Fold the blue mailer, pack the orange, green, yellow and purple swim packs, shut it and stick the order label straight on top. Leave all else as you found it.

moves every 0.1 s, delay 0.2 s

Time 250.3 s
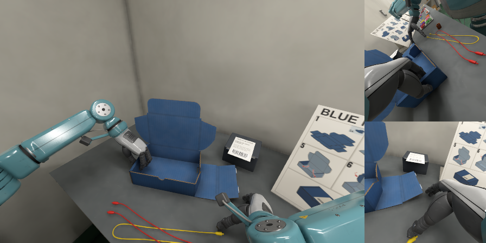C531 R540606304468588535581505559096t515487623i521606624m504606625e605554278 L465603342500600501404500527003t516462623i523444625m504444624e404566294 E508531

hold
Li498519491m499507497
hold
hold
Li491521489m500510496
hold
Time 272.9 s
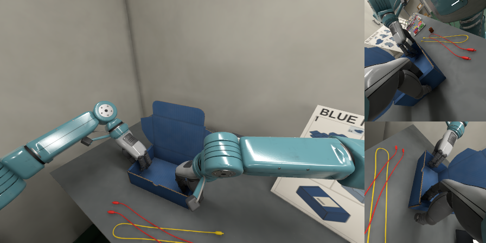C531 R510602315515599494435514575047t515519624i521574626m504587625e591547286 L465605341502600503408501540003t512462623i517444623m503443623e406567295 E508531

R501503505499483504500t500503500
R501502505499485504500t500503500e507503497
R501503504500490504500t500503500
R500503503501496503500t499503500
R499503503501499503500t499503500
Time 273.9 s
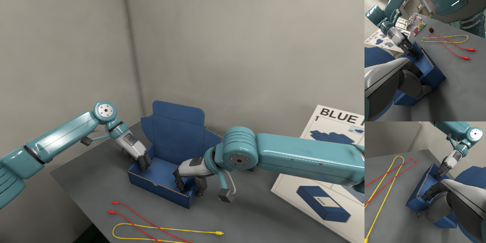C531 R511602317503600499413503548039t515527624i521576625m504587625e598551283 L465605341502600503408501540003t512462623i517444623m503443623e406567295 E508531

Rt500503500
hold
R500502502t500502500
Rt500499500
Rt501509497i499491499m500496500
Rt502519493i499484497m500492499
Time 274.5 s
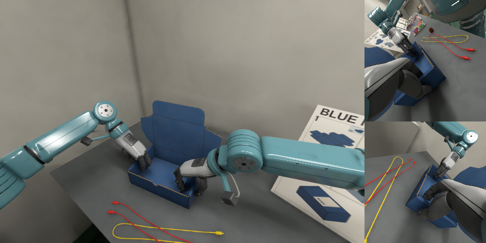C531 R511602318500600500413500549036t515531624i522577626m504587625e600552282 L465605341502600503408501540003t512462623i517444623m503443623e406567295 E508531

Rt501516494i499487497m500494499
R499502504t501516494i500490497m500495499
Rt501516494i500492498m500497499
Ri500491498m500497500
Rt501518493m500497500
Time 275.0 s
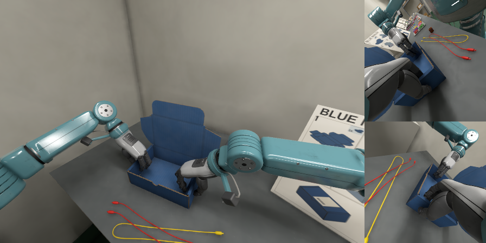C531 R511603318500600500413500549023t516537623i521569624m504580624e600552282 L465605341502600503408501540003t512462623i517444623m503443623e405567295 E508531

Rt502519493i499489498
Rt502520492i499488497m500497500
R498502503t502521492i499487497
R498505503t502523491i500486496m500497500
R498508503t502524490i500485495
R498511503t503525489i500484495m500498499
R498513503
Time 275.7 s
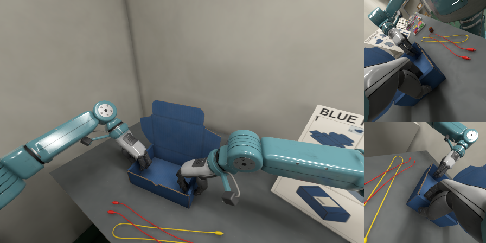C531 R511603318500600500413500549019t515537623i521568625m504574624e600553282 L464605341502600503408500540003t512462623i517444623m503444623e405567295 E508531

R498514502t503526488i499483495m500498499
R498515502t503527488i499482495
R498516502t504528487
hold
hold
hold
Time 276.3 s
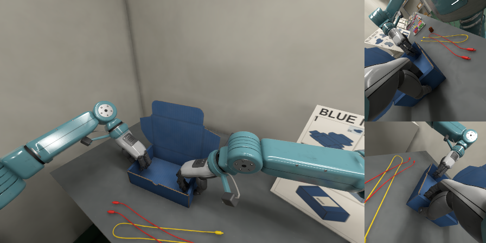C531 R511604319499600501413498549017t515538623i521568624m504572623e600554282 L464605342501600503408500539003t512462623i517445623m503444623e405567296 E508531

hold
R500508501
R501500501498500499500
R501499501499500501500
R500500501501500504500i499480494m500498500
R500500501502500506500
R500500501502500506500
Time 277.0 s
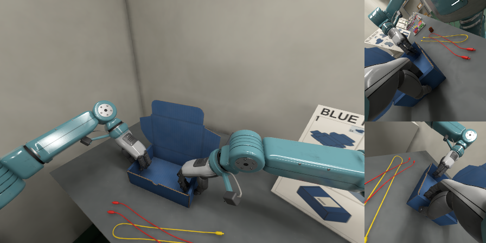C531 R512603318498600500413499550016t515540623i521569625m504572623e601553281 L464605341502600503408500540003t512462623i517445623m503444623e405567295 E508531

R500500501502500506500
R500501501502500505500
R499501501502499503500
Rt503523489i499478493m500497499
R499501502500500501500
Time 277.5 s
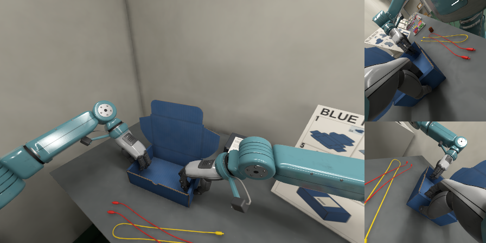C531 R512602318488599504414488550015t515541622i521569625m504573624e606556277 L464605341502600503408500540003t512463623i517445623m503444623e405567295 E508531

L500519499
hold
L500520499
hold
hold
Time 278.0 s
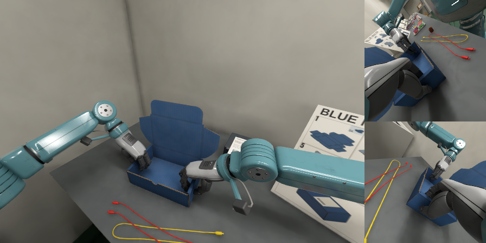C531 R512602318487599505414486549013t515541622i521567625m504571623e606557277 L464605341501600503408500540003t512463623i517445623m503444623e405567295 E508531

hold
hold
Rt503526488i499479493m500497500
hold
hold
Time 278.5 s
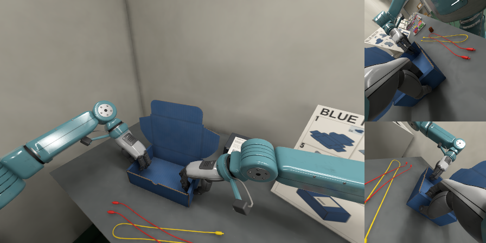C531 R512602318487599505414486549012t515542622i521566625m504570623e606557277 L464605342502600503408500540003t512463623i517445623m503444623e405567295 E508531

hold
Ri500485494
hold
R498501503500502501500
R498501502500505502500
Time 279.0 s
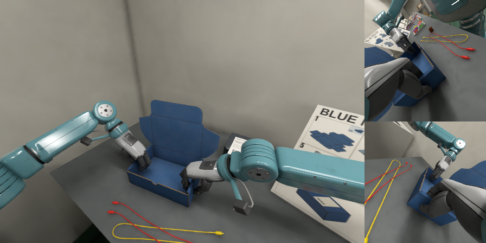C531 R512603317487599505414486549006t515544622i521562624m504568623e606557277 L464605342501600503408500539003t512463623i517445623m503444623e405567295 E508531

R498501502501506502500
R498501502501506502500
R498501502501507503500
R498501502501507503500
R499501502500507502500
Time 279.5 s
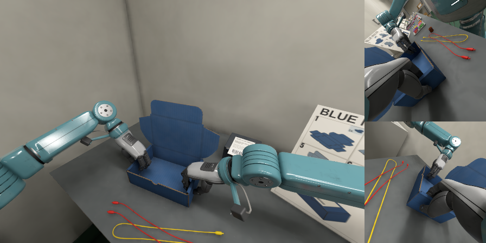C531 R513603317485599507419484556006t515544622i521562624m504568623e607558276 L464605342501600503408500539003t512463623i517445623m503444623e405567295 E508531

R499500502500506502500
hold
hold
hold
hold
